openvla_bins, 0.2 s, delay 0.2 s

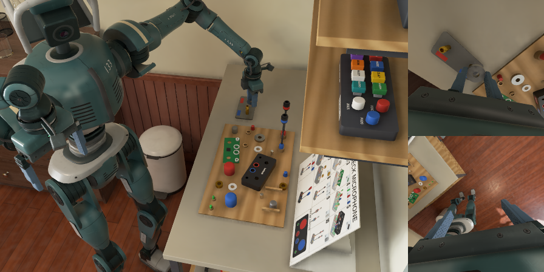R -303 63 851, 6 72 69, -59 58 -55, 110. L 199 -147 1674, 6 72 69, 29 65 -70, 38. Base. Camera 1152, -6 -72 -69

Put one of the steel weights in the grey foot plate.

128 128 128 128 128 128 255 128 128 129 128 128 128 67 128 128 128
